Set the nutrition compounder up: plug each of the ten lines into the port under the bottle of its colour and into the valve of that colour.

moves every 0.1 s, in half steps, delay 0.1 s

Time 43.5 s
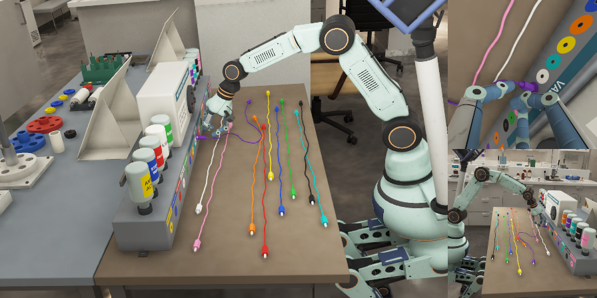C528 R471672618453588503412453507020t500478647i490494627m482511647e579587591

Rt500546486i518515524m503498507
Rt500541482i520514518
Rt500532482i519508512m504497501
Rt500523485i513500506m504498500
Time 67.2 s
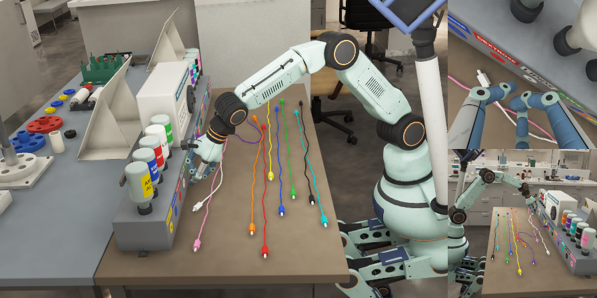C528 R463671540448586504497494600017t500481647i490494626m483509647e572592568

R504492488504464495500
R503494490505464496500
R503494490507462498500
R504496488506464499500
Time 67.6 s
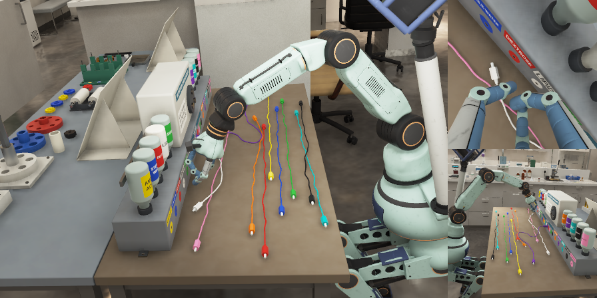C528 R464670537452588493470491595017t500481647i490494626m483509647e573592569

R503496490503464500500
R503496492502462501500
R503498492503462502500
R503498490505464504500
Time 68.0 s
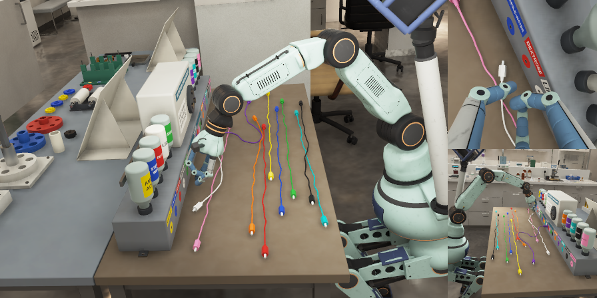C528 R465669534455588483445488583017t500481647i490494626m483509647e573591570

R503498490504464505500
R503498490502464507500
R503498490501464508500
R503498490501462508500
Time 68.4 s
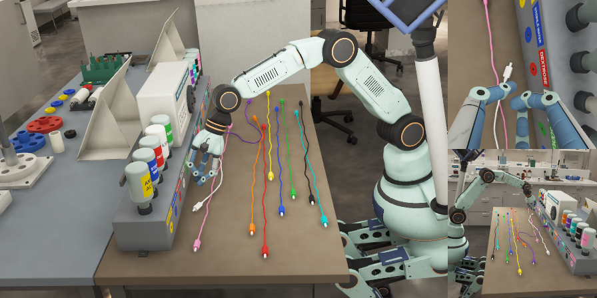C528 R466668532458587473426484565017t500481647i490494626m483510647e573591571

R503500490501462508500
R503504490500464510500
R503506490501464511500
R504512491501466511500
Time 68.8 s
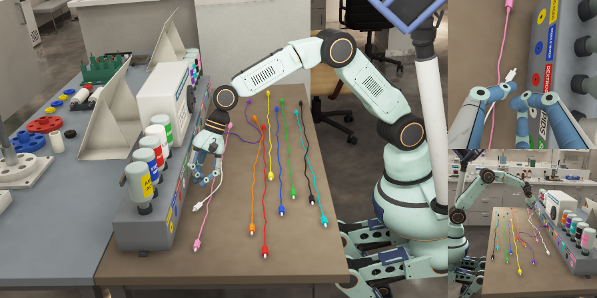C528 R466668529461584463412478542017t500481647i490494626m483510647e572592572

R503518492501468511500
R500528497500476507500
R500534500500486500500
R500526500501494498500
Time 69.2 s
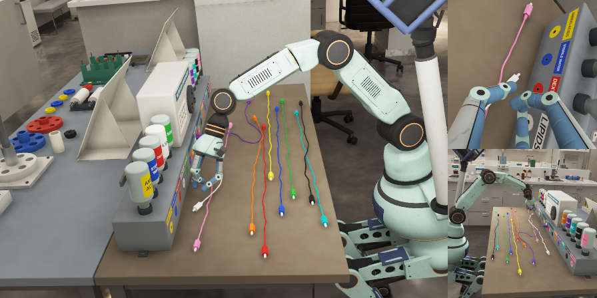C528 R467671527464582455407471523017t500481647i490494626m483510647e570593573

hold
hold
hold
R494508488500496500500
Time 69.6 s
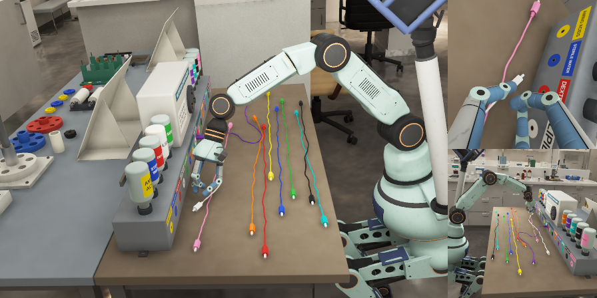C528 R467675527466582454406471518017t500481647i490494626m483510647e568595573

R490518480500494500500
R489530481500494500500
R494532491500496500500
R497526498
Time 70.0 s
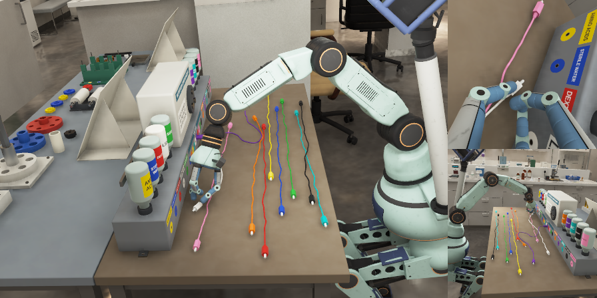C528 R465680524468582453405471515017t500481647i490494626m483510647e565598572

R500518500
R500510500
hold
hold
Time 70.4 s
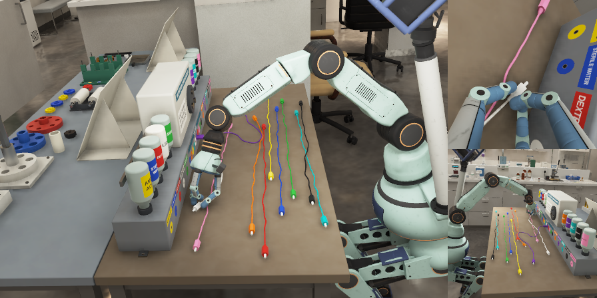C528 R465683524468582453405471515017t500481647i490494626m483510647e564599571

hold
Rt500511500m511494498
hold
hold
Rt500508498m510492497
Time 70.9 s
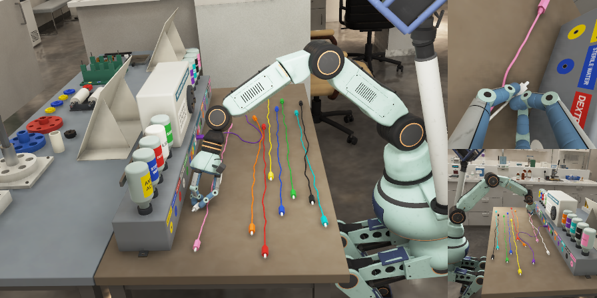C528 R465683524468582453405471515009t500488648i490494626m489508648e564599571

Rt500511496m514488494
Rt500513494
Rt500515492
Rt500515490m512487492
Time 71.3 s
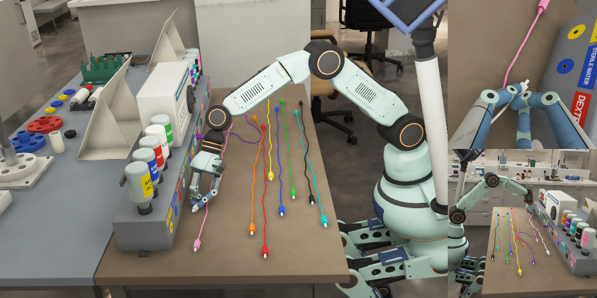C528 R465683524468582453405471515006t500491648i490494626m492509649e564599571

Rt500515489
hold
hold
hold
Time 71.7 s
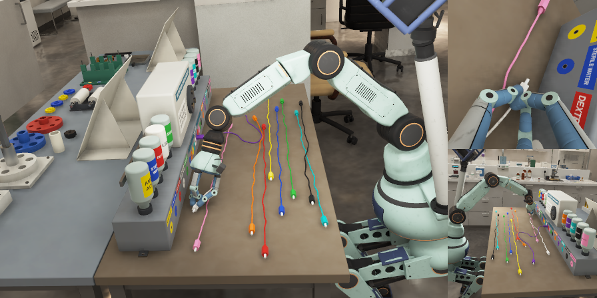C528 R465683524468582453405471515005t500493645i490494626m494511649e564599571

hold
R500488500499498502500
R500474500498500503500
R502462501500512500500
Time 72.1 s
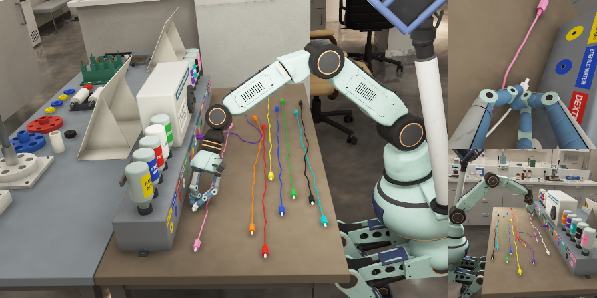C528 R465681524467582452405471514005t500493645i490494626m494512649e564599571

R502458501501524496500
R505464504499532492500
R507470508500536490500
R510478510500536490500
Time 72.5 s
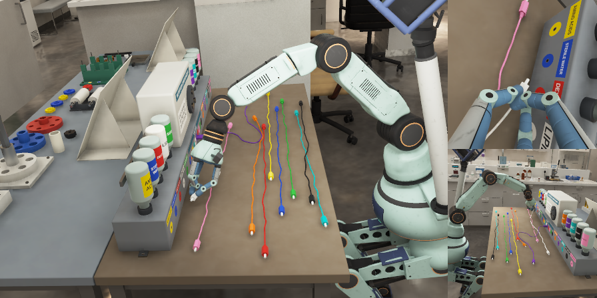C528 R465674524463582457408473529005t500493645i489494626m494512649e568595571

R510482513500536490500
R512486517500536490500
R513490515500536493500
R513494515499536494500
